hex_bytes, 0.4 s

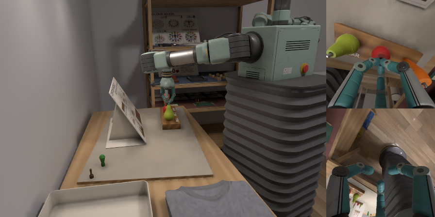R 564 167 1415, 0 100 1, 30 0 -95, 35, tips 0 -26 132, 22 13 132, -22 13 133. L 16 378 1319, 0 100 0, -79 0 61, 0, tips 0 6 146, 6 -4 147, -9 -5 147. Base. Camera 1306, -1 30 95, 100 3 0

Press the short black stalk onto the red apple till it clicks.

7F67F4803800800800C15800800800800800800800800800804802778800800800DFA800800800800800800800800800800800800
